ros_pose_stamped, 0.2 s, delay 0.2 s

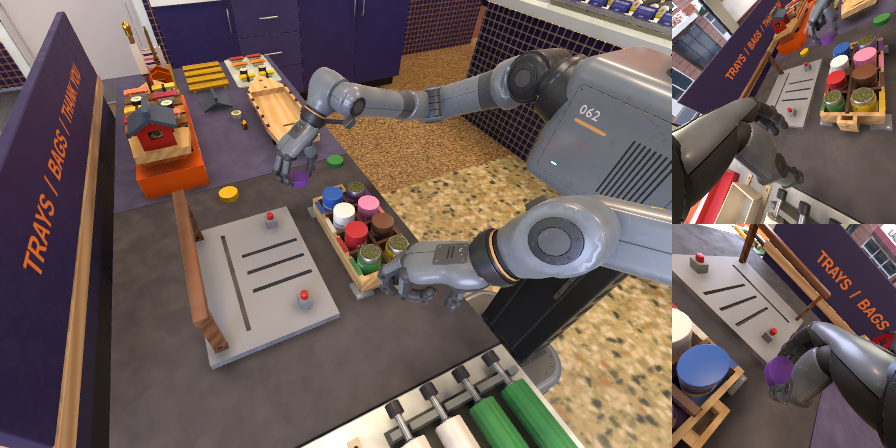R 555 -409 99, 1 0 -100, 98 18 1, 41, tips 15 16 123, 26 74 125, 6 74 125, -13 40 61. L 519 39 191, 0 0 -100, -68 73 0, 68, tips 16 -4 124, 27 -88 125, 6 -89 124, -13 -40 66. Base. Camera 751 222 620, -30 -62 -73, -91 43 1
right_pose: {position: {x: 0.5553, y: -0.4086, z: 0.0987}, orientation: {x: 0.642, y: 0.766, z: 0.001, w: 0.004}}
right_gripper: {position: 0.0413}
right_thumb: {thumb_x: 0.0154, thumb_y: 0.0163, thumb_z: 0.1233}
right_index: {index_x: 0.0260, index_y: 0.0741, index_z: 0.1248}
right_middle: {middle_x: 0.0056, middle_y: 0.0741, middle_z: 0.1245}
right_ring: {ring_x: -0.0132, ring_y: 0.0402, ring_z: 0.0607}
left_pose: {position: {x: 0.5192, y: 0.0394, z: 0.1907}, orientation: {x: -0.364, y: 0.931, z: -0.001, w: 0.001}}
left_gripper: {position: 0.0680}
left_thumb: {thumb_x: 0.0164, thumb_y: -0.0040, thumb_z: 0.1239}
left_index: {index_x: 0.0274, index_y: -0.0884, index_z: 0.1249}
left_middle: {middle_x: 0.0056, middle_y: -0.0886, middle_z: 0.1242}
left_ring: {ring_x: -0.0131, ring_y: -0.0399, ring_z: 0.0663}
base: {forward: 0.0000, left: 0.0000, turn_left: 0.000}

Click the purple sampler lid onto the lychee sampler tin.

right_pose: {position: {x: 0.4994, y: -0.3719, z: 0.1330}, orientation: {x: 0.516, y: 0.857, z: 0.001, w: 0.003}}
right_gripper: {position: 0.0268}
right_thumb: {thumb_x: 0.0218, thumb_y: 0.0602, thumb_z: 0.1072}
right_index: {index_x: 0.0240, index_y: 0.0505, index_z: 0.1185}
right_middle: {middle_x: 0.0056, middle_y: 0.0512, middle_z: 0.1162}
right_ring: {ring_x: -0.0132, ring_y: 0.0407, ring_z: 0.0581}
left_pose: {position: {x: 0.5195, y: 0.0392, z: 0.1906}, orientation: {x: -0.364, y: 0.931, z: -0.001, w: 0.001}}
left_gripper: {position: 0.0681}
left_thumb: {thumb_x: 0.0163, thumb_y: -0.0042, thumb_z: 0.1239}
left_index: {index_x: 0.0272, index_y: -0.0886, index_z: 0.1249}
left_middle: {middle_x: 0.0056, middle_y: -0.0888, middle_z: 0.1242}
left_ring: {ring_x: -0.0133, ring_y: -0.0400, ring_z: 0.0657}
base: {forward: 0.0002, left: 0.0000, turn_left: 0.000}
